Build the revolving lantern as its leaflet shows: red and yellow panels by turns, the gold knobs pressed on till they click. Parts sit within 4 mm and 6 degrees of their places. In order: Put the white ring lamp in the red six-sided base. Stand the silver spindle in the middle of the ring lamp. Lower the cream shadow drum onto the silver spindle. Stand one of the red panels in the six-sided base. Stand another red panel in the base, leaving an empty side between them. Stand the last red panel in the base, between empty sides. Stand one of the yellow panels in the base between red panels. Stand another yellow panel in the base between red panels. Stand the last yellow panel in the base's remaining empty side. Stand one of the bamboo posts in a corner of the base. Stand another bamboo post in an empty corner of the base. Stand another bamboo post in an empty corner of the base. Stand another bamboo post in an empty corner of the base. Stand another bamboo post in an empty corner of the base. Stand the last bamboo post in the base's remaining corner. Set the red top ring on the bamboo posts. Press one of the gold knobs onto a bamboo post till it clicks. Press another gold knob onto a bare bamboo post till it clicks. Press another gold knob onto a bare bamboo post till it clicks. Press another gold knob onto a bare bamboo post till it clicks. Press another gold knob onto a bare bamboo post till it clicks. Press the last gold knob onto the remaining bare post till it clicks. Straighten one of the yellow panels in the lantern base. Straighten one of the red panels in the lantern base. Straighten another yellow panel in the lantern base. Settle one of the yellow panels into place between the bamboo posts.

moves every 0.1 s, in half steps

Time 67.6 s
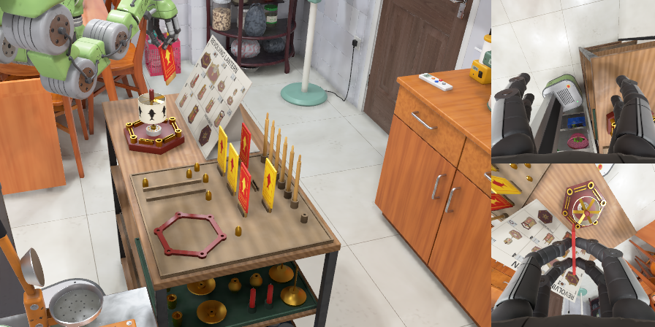C534 R442667674505600507409502541000t519493646i518509647m482509647r482493647e413638604 L358711725500600500599500512126t518574647i518426647m482426647r482574647e341668653

R421540554501520509500
R423556543500518507500
R427568531497518507500
R436580519493518507500
R444586509491518508500
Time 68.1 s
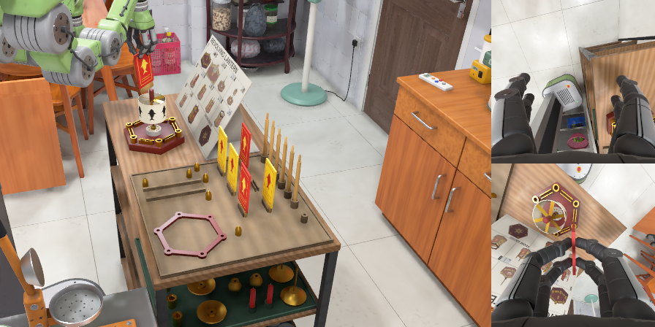C534 R423680685500600503417498555000t519493646i518509647m482509647r482493647e406649613 L358711726500600500599500512126t518574647i518426647m482426647r482574647e341668652

R460586497488516507500
R479580485486512504500
R498560478489508502500
R510540475492504503500
R510522482
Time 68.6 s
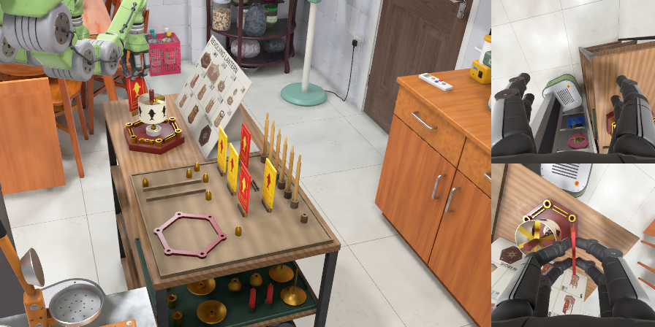C534 R416701682496599491424503565000t519493646i518509647m482509647r482493647e404656613 L358711726500600500599500512126t518574647i518426647m482426647r482574647e341668652

R504512491
R500506496
hold
R500500496
hold
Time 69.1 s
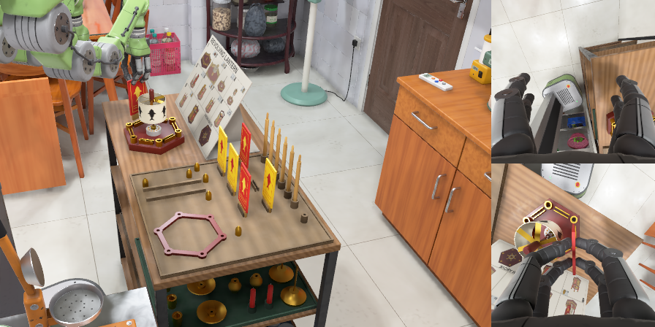C534 R417704681495599490424503565000t519493646i518509647m482509647r482493647e405657613 L358711726500600499599500512126t518574647i518426647m482426647r482574647e341668653

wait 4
R500498496
hold
hold
R499500491503500501500
R498502489505500504500
R499504491
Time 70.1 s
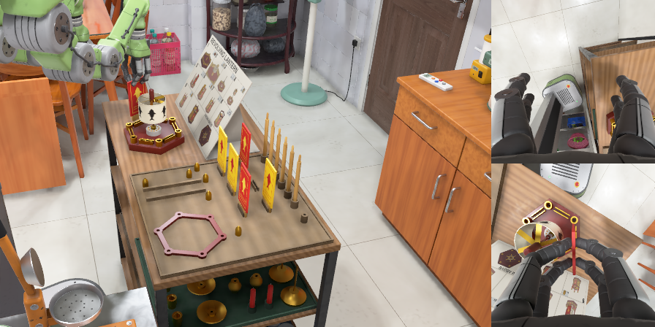C534 R417704681495599491424502565000t519493646i518509647m482509647r482493647e405659611 L358711726500600499599500512126t518574647i518426647m482426647r482574647e341668653

R501504494
R500510496
R498514497
R499516498502504499500
R499516498502510499500
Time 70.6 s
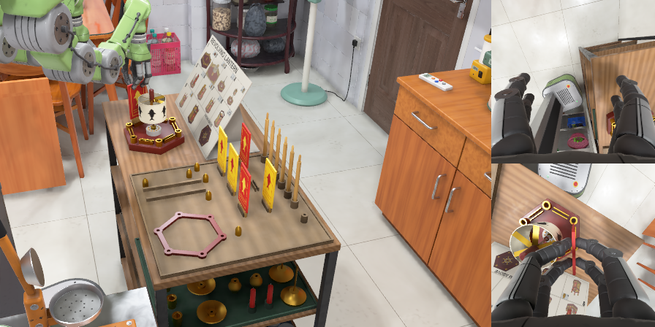C534 R417707680494600493425500566000t519493646i518509647m482509647r482493647e405661611 L358711726500600499599500512126t518574647i518426647m482426647r482574647e341668653

R500516496500520500500
R500516496500528500500
R501510494500522500500
Ri500489495m500482493r500511495
hold
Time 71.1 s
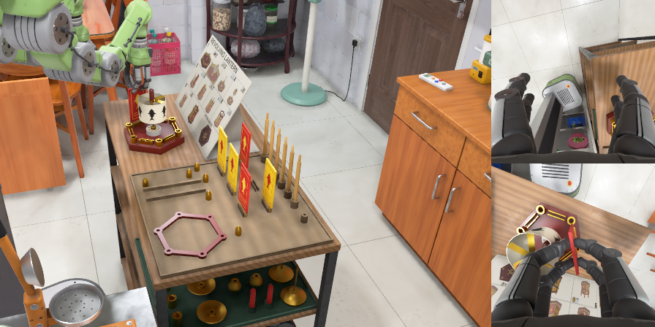C534 R417711680493600494436500576000t518491647i518508646m482512648r482496646e405662610 L358711725500600500599500512126t518574647i518426647m482426647r482574647e341668653

Ri500490495m500481492r500509496
Rt500508497i500492497m500485495r500507497
Rt500503499i500497499m500495498r500502499
Rt500499500i500501500m500501500r500499500
Rt500499500i500501500m500501500
Rt500498500i500502500m500501500r500498500
Rt500498500i500502500m500502500r500498500
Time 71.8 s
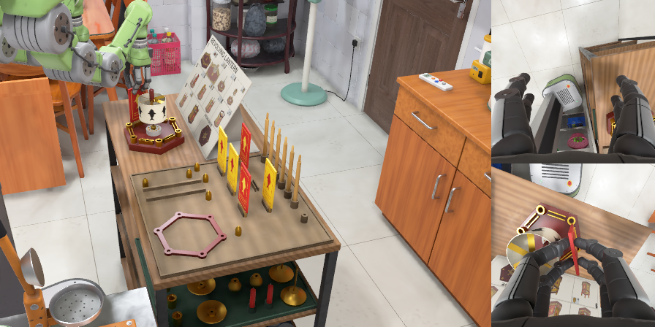C534 R417711680493600494436500577005t518489647i518509647m482515648r482494647e405662610 L358711725500600500599500512126t518574647i518426647m482426647r482574647e341668653

R498498497t500495499i500506500m500505499r500493500
Rt500492499i500509500m500507499r500488500
Rm500504499r500489500
Rt500497500m500501499
hold
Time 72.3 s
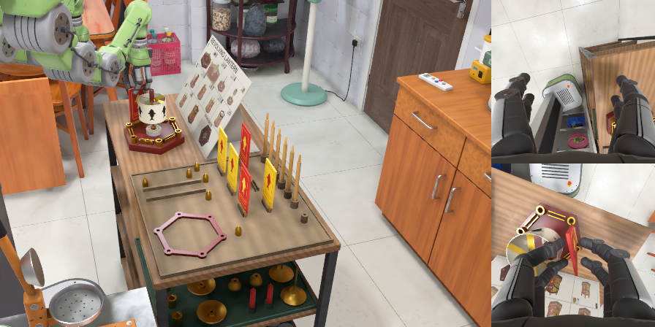C534 R417711680493600494436500577021t518481646i518518647m482520647r482483646e405662610 L358711725500600500599500512126t518574647i518426647m482426647r482574647e341668653

hold
Rr500499500
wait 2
Rt500505500i500495500m500495500r500505500
hold
Rt500505500i500495500m500495500r500505500
Rt500505500i500495500m500495500r500505500
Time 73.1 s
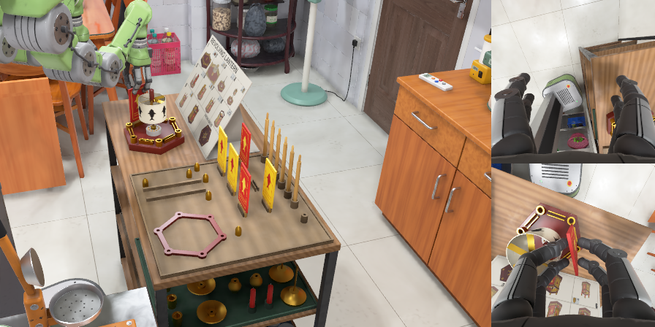C534 R417711680493600494436500577013t518486647i518514647m482515647r482486647e405662610 L358711725500600500599500512126t518574647i518426647m482426647r482574647e341668653

Rt500505500i500495500m500495500r500505500
Rt500505500i500495500m500495500r500505500
Rt500499500i500495500m500500499r500505500
Ri500495500m500500499r500505500
Rt500502499i500497500m500497499r500503500
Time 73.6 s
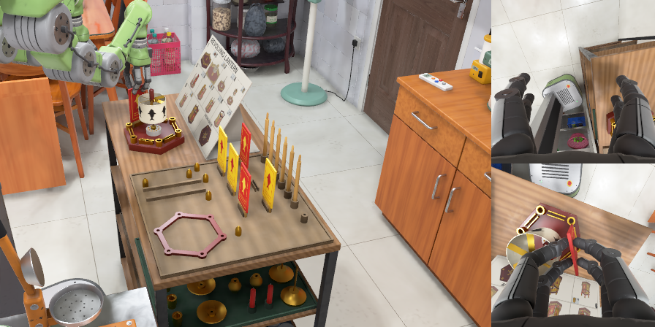C534 R417711680493600494436500577004t518487647i518507647m482513647r482493647e405662610 L358711725500600500599500512126t518574647i518426647m482426647r482574647e341668653

Rt500507498i500495498m500493498r500504498
Rt500510496i500492495m500487495r500508495
Rt500512495i500488493m500485493r500511493
Rm500485494r500510495
Rr500509496
Ri500489495
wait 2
Rt500505498i500494497m500493497r500504498
Rt500499500i500499500m500499500r500501500
Ri500501500m500501500r500499500
Rt500499500i500502500m500502500r500498500
Rt500498500i500502500m500502500r500498500
Rt500497500i500503500m500502500r500497500
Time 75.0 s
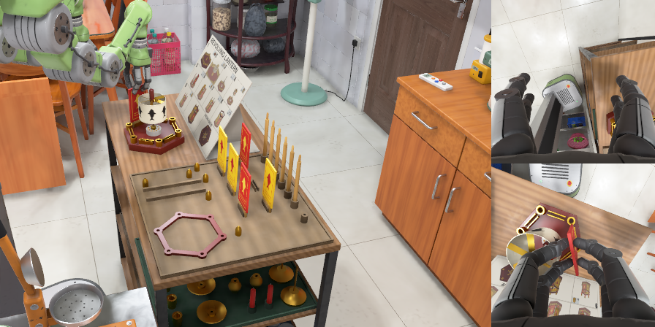C534 R417711680493600494436500577005t518487647i518508646m482514647r482493646e405662610 L358711725500600500599500512126t518574647i518426647m482426647r482574647e341668653

Rt500493500i500510500m500507500r500490500
Rm500505500r500490501
Rm500503500
Rr500495501
Ri500502500
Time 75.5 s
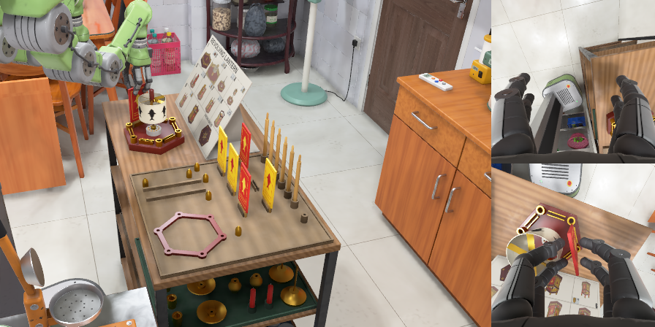C534 R417711680493600494436500577021t518481647i518518646m482519647r482483646e405662610 L358711725500600500599500512126t518574647i518426647m482426647r482574647e341668653

hold
hold
R500496496t500495500i500505501m500505500r500495500
R500490496i500506501m500506500r500494500
R501478497
R502464496502498499500i500503500
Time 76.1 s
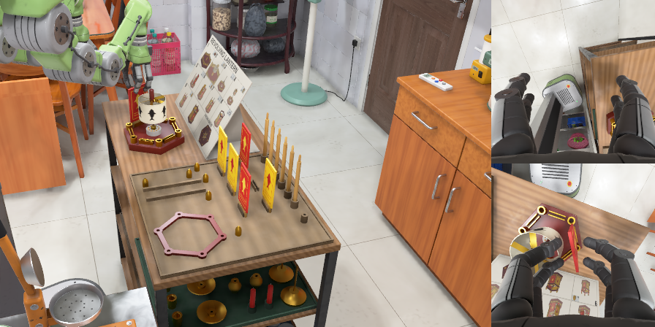C534 R417708680493600494436500577033t518476647i518524647m482524647r482476647e405662610 L358711725500600500599500512126t518574647i518426647m482426647r482574647e341668653

R518452487504490500500
R539450476504482500500
R563456465502478499500
R581466456499474498500
R591478450499470498500
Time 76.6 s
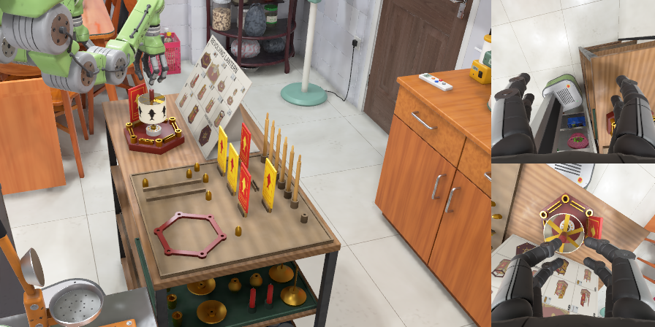C534 R430698674494600496424499565034t518476647i518525647m482525647r482475647e411658607 L358711725500600499599500512126t518574647i518426647m482426647r482574647e341668653

R592486447499468498500
R590490444499468498500
R588490441499466498500
R588492441496466498500
R590496444496466498500
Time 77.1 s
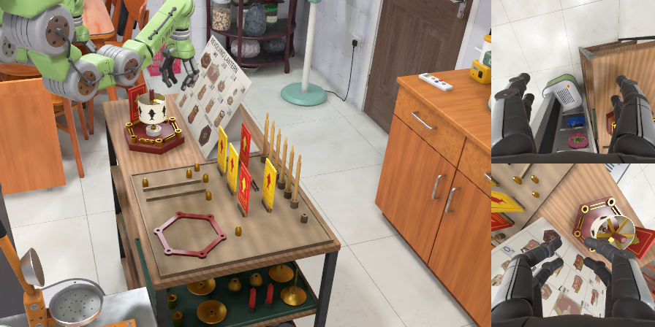C534 R455695660497600494408500539034t518476647i518525647m482525647r482475647e421654599 L358711725500600499599500512126t518574647i518426647m482426647r482574647e341668653

R589502447499466498500
R589506447499466498500
R584510443499466498500
R580510439497466499500
R577516435496466500500
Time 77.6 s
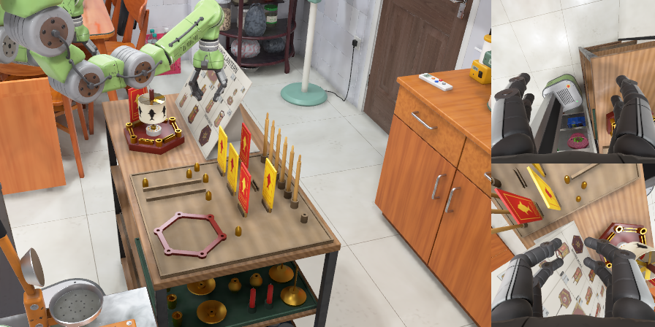C534 R481698644500600491400500504034t518476647i518525647m482525647r482475647e431653593 L358711725500600499599500512126t518574647i518426647m482426647r482574647e341668653

R576520434496466500500
R577526435497468499500
R577528438500470500500
R573526443500472500500
R567520449501476497500
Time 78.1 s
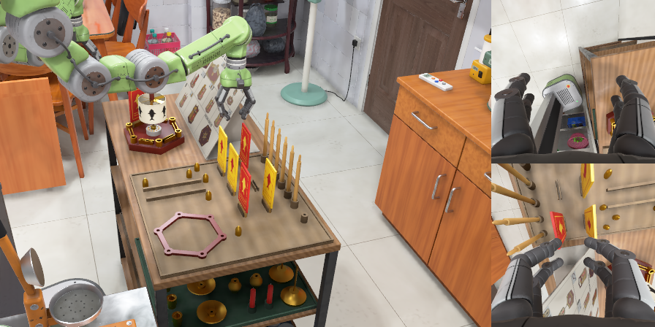C534 R502705628501599489403498476034t518476647i518525647m482525647r482475647e441652588 L358711725500600500599500512126t518574647i518426647m482426647r482574647e341668653

R550516459501480497500
R531514471502486496500
R514510484502492496500
R503508493
R499504498
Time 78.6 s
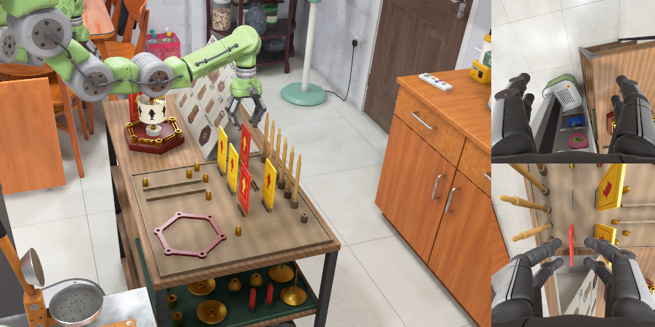C534 R509708624503599491406500467034t518476647i518525647m482525647r482475647e444653585 L358711725500600500599500512126t518574647i518426647m482426647r482574647e341668653

R497502499
hold
R499500498
hold
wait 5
R497500499
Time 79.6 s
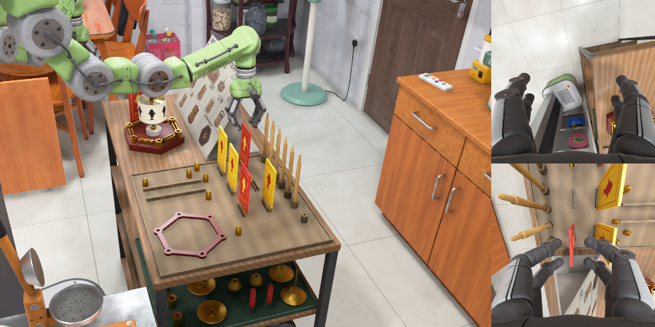C534 R509709624504599491406500467034t518476647i518525647m482525647r482475647e444654585 L358711725500600500599500512126t518574647i518426647m482426647r482574647e341668653

hold
R498498497
hold
R501504497t500506500i500494500m500494500r500505500
R503518501
R503524501t500506500i500494500m500494500r500505500
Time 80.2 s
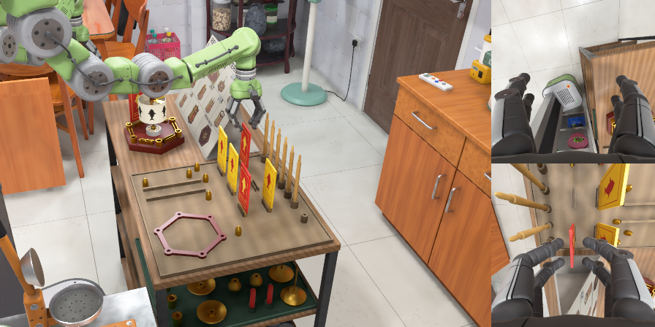C534 R509710624504599490406500467028t518479647i518523647m482523647r482477647e444654585 L358711725500600500599500512126t518574647i518426647m482426647r482574647e341668653

R500524500t500506500i500494500m500494500r500506500
R499516498500500500500t500506500i500494500m500494500r500506500
R499508498t500506500i500494500m500494500r500506500
Rt500506500i500494500m500494500r500506500
Rt500506500i500494500m500494500r500506500
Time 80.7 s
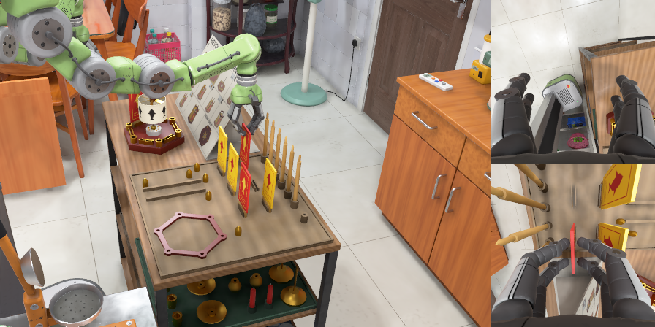C534 R510715625503599490406500467009t518489647i518513647m482513647r482486647e445655585 L358711725500600500599500512126t518574647i518426647m482426647r482574647e341668653

Rt500506500i500494500m500494500r500506500
Rt500505500i500494500m500494500r500506500
Rt501501499i500499499m500499499r500506499
Rt501505497i500494497m500494497r500504498
Rt500509496i500488495m500489495r500509496
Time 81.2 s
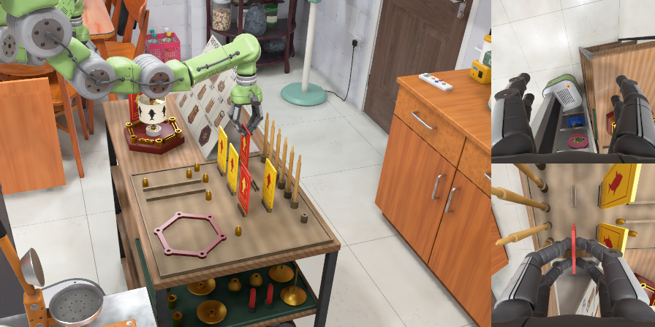C534 R510715625503599490406500467002t519493647i518510647m482510647r482492647e445655585 L358711725500600500599500512126t518574647i518426647m482426647r482574647e341668653

Rt500512495i500484493m500484493r500512494
Rt500511495
Rr500512494
R498490497
R498474497
R494454499498498501500
R488436500498494504500
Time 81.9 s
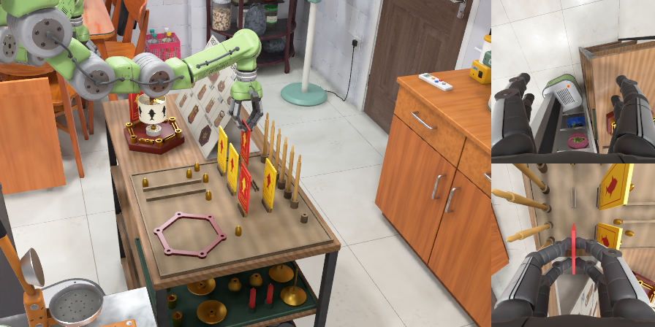C534 R509710624503599490406500466000t518493647i518509647m482508647r482492646e444653585 L358711725500600500599500512126t518574647i518426647m482426647r482574647e341668653

R479420504497490507500
R469410510497488507500
R458408524496488505500
R449416539496490505500
R445430555497494502500
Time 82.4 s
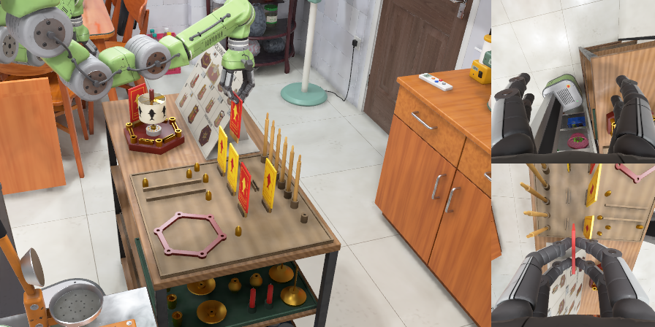C534 R500687630501599488410495457000t518493647i518509647m482508647r482492646e442641589 L358711725500600500599500512126t518574647i518426647m482426647r482574647e341668653

R442448569499498498500e476450536 Le501502502
R438470579502500496500
R438492581504502495500
R433514577502506496500
R428526571502508499500
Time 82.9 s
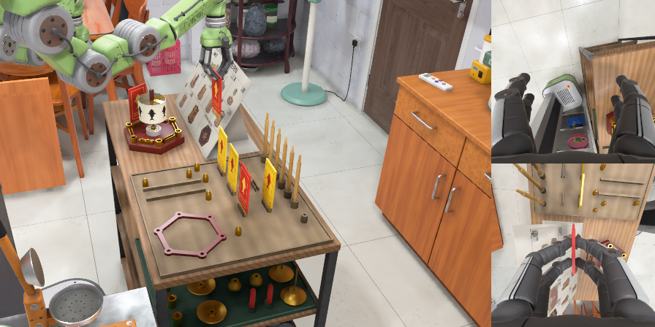C534 R484682651504599488409499458000t518493647i518509647m482508647r482492646e433637599 L358711726500600500599500512126t518574647i518426647m482426647r482574647e341668653

R426538563500508500500
R428542562
R427544560502502499500
R426546555503502498500
R426546548505504497500
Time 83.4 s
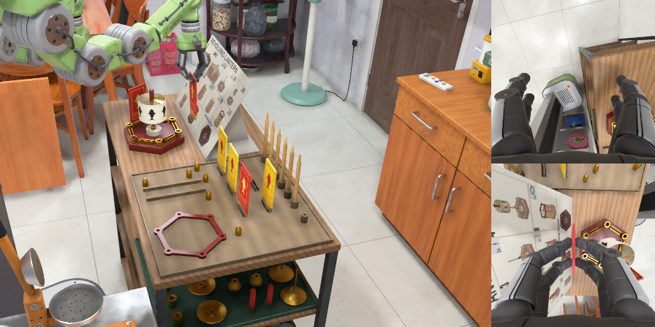C534 R466692667504599488407499462000t518493647i518509647m482508647r482492646e424643608 L358711725500600500599500512126t518574647i518426647m482426647r482574647e341668653

R430540539507506496500
R439532526507506496500
R450526515504504500500
R467518504503502501500
R487512499
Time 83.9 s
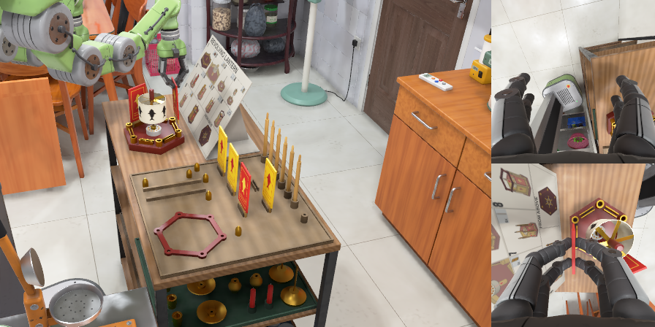C534 R449702675506599491406503466000t518493647i518509647m482508647r482492646e416651610 L358711725500600500599500512126t518574647i518426647m482426647r482574647e341668653

R498508497
R501504497
R499502498
R498500497
hold
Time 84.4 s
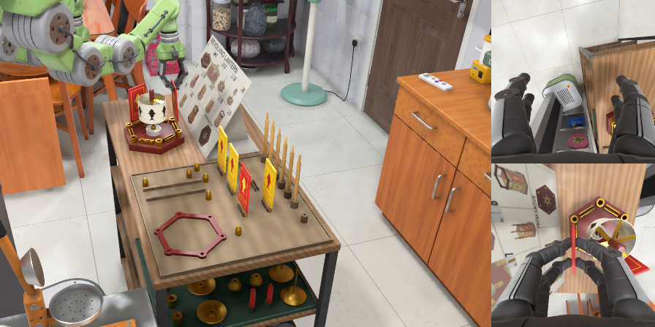C534 R449704676506599491406503467000t518493647i518509647m482508647r482492646e416651610 L358711725500600500599500512126t518574647i518426647m482426647r482574647e341668653

hold
Rt499510495i501485493m501486494r501512494
hold
hold
R502498496
hold
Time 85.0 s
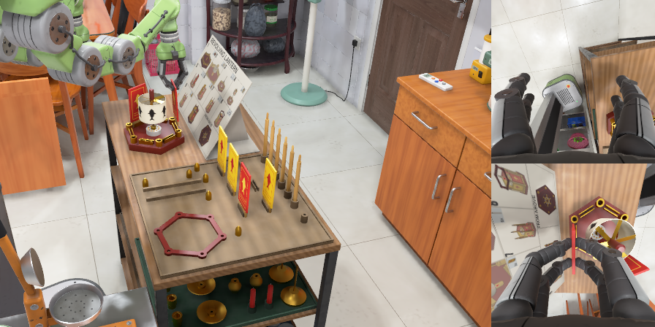C534 R449704676506599491406503467000t518493647i518509647m482508647r482492646e416651609 L358711725500600500599500512126t518574647i518426647m482426647r482574647e341668653

R500498496
Ri501484493m501486494r501512495
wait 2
R500498496498498504500i501484493m501487494r501513494
R499500494497496507500
R500500496499496506500
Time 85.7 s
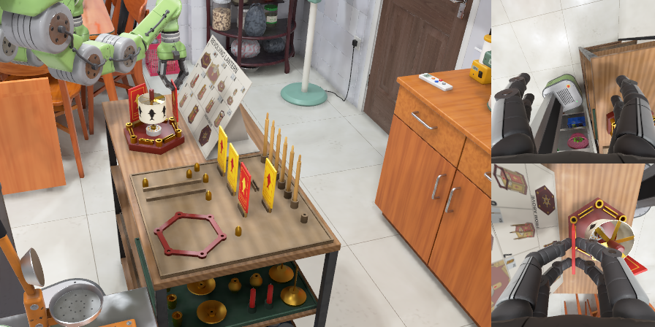C534 R449704675504599490406500465000t518493647i518509647m482508647r482492646e417650610 L358711725500600500599500512126t518574647i518426647m482426647r482574647e341668653

R500502496
R500500496500500500500
R500500496
hold
hold
R500500496
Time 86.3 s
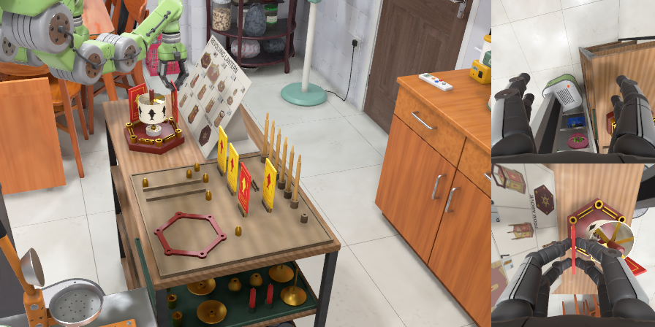C534 R449704675503599490407499464000t518493647i518509647m482508647r482492646e417650610 L358711725500600500599500512126t518574647i518426647m482426647r482574647e341668653

R501502497
R501508497
R500514496
R498516497500504500500
R498516497502510499500
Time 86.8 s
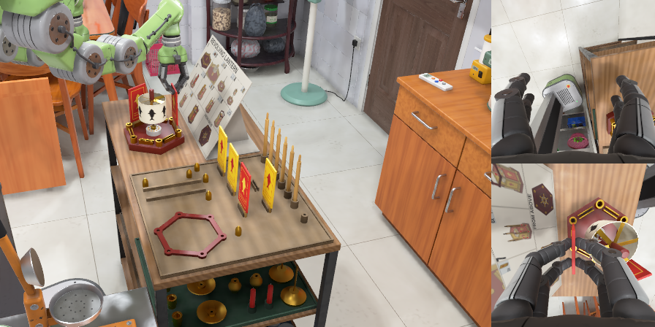C534 R449707675503599489406499465000t518493647i518509647m482508647r482492646e417651610 L358711725500600500599500512126t518574647i518426647m482426647r482574647e341668653

R498516497502522499500
R500516496500528500500i501485493m501486494r501512495
R501510494500520500500i501486493m501485493r501510495
R500504496i501488494m501484493r501508496
hold
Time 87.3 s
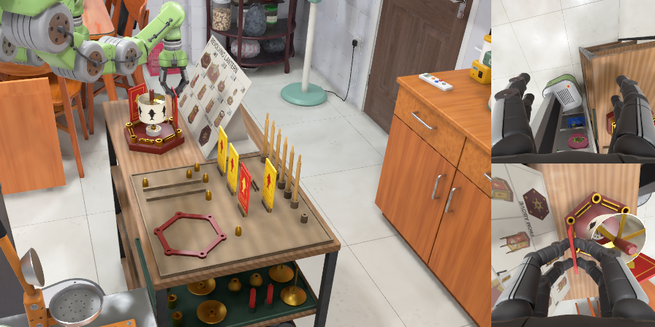C534 R449711675502599489402500480000t517491647i518507646m482511647r482495646e418652610 L358711725500600500599500512126t518574647i518426647m482426647r482574647e341668653

hold
Rt501509497i501491496m501487495r501505498
Rt500503499i500497499m500495499r500502499
Rt500499500i500501500m500501500r500499500
Ri500501500m500501500r500499500
Rt500499500i500502500m500502500r500498500
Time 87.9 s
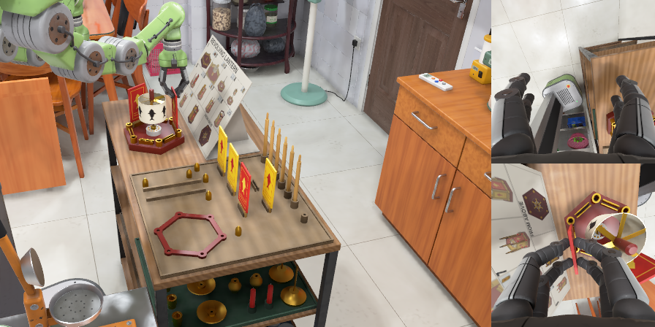C534 R449711675502599489402500481004t517489648i518508647m482513648r482493646e418652610 L358711725500600500599500512126t518574647i518426647m482426647r482574647e341668653

Rt500498500i500502500m500502500r500498500
Rt500495499i500506500m500505499r500494500
Rt501491499i500510500m500508499r500490501
Rt501494499m500505499r500491501
Rr500493501
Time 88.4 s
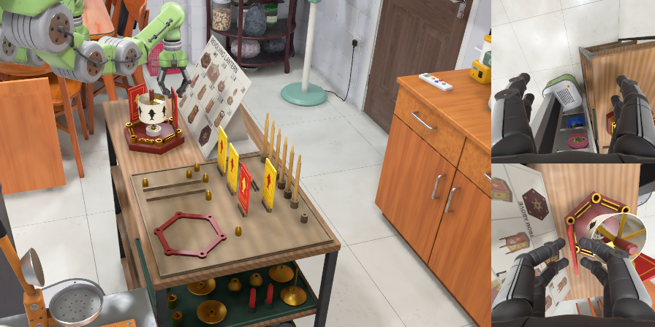C534 R449711675502599489402500481021t518481647i518518647m482520647r482483647e418653610 L358711725500600500599500512126t518574647i518426647m482426647r482574647e341668653

Rr500497500
Rm500499500
hold
Rr500499500
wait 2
R500496496t500495500i500505500m500505500r500495500
R500492496t500494500i500506500m500506500r500494500
R500480496
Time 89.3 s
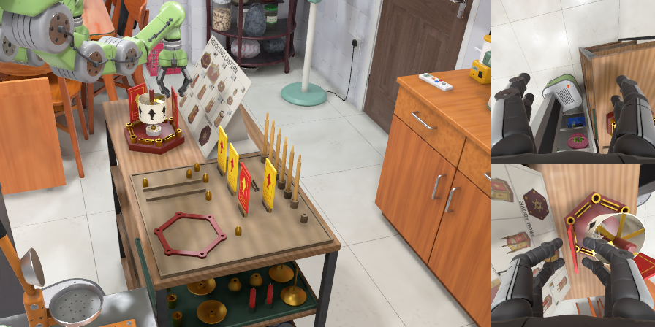C534 R449710675502599489402500481032t518476647i518523647m482523647r482477647e418652610 L358711725500600500599500512126t518574647i518426647m482426647r482574647e341668653

R500470493
R503474475
R508484453
R514490425500498500500
R522492406500496500500
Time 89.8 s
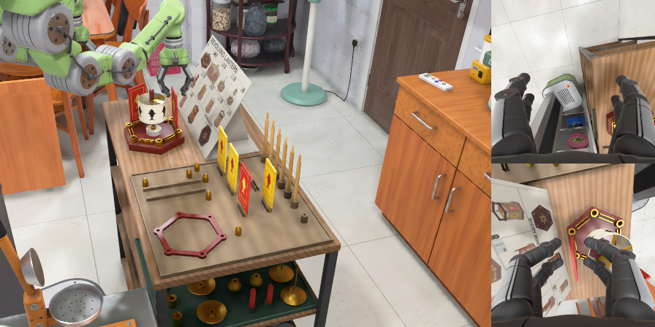C534 R451705666502599490402500480034t518475647i518525647m482525647r482475647e417656603 L358711726500600499599500512126t518574647i518426647m482426647r482574647e341668653

R527494396498496501500
R530494394
R534496396497496499500
R541498399
R546500400498496501500
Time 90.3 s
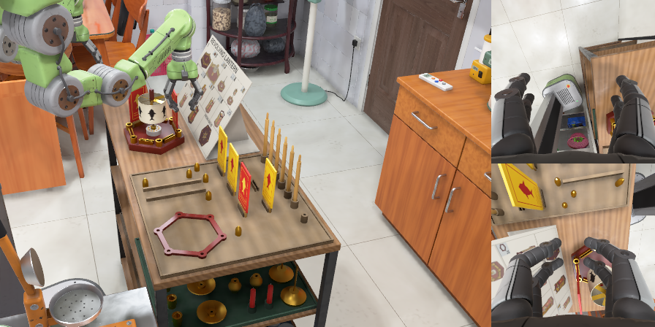C534 R462704637503600491403501477034t518475647i518525647m482525647r482475647e416662583 L358711725500600499599500512126t518574647i518426647m482426647r482574647e341668653

R549500401497496502500
R553500403497496499500
R558500405497496499500
R559500406
R561502408498496501500
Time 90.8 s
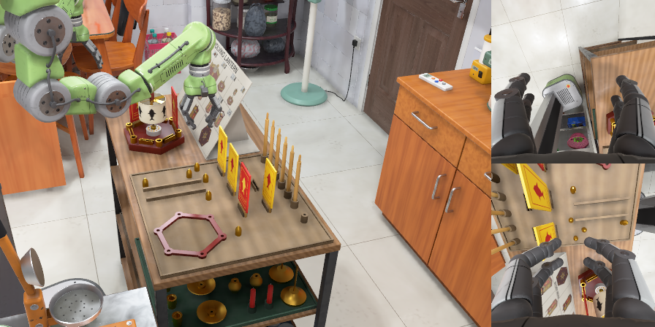C534 R475704614502600490403500474034t518475647i518525647m482525647r482475647e418662571 L358711725500600499599500512126t518574647i518426647m482426647r482574647e341668653

R563502411499496498500
R563502411499496498500
R563502411499496498500
R560504411
R560504411499496498500
